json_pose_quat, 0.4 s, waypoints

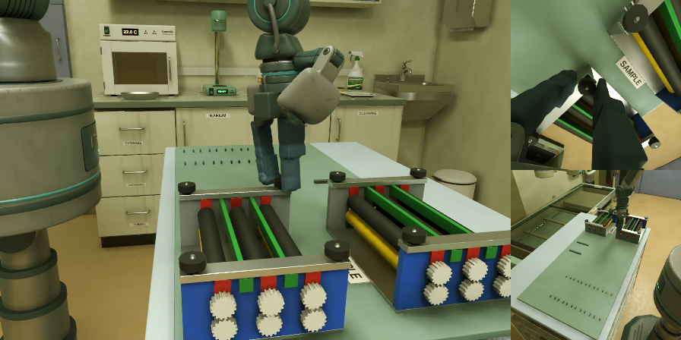R 486 -366 111, 6 -9 -99, 44 -89 11, 30. Base. Camera 296 -905 296, 24 93 -28, 97 -25 1
{"arm": {"position": [0.486, -0.366, 0.111], "rotation": [0.053, 0.973, 0.226, 0.017], "gripper": 0.030}, "base": [0.000, 0.000, 0.000]}

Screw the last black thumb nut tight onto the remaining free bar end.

{"arm": {"position": [0.485, -0.366, 0.111], "rotation": [0.053, 0.993, 0.107, 0.010], "gripper": 0.000}, "base": [0.001, -0.001, 0.000]}
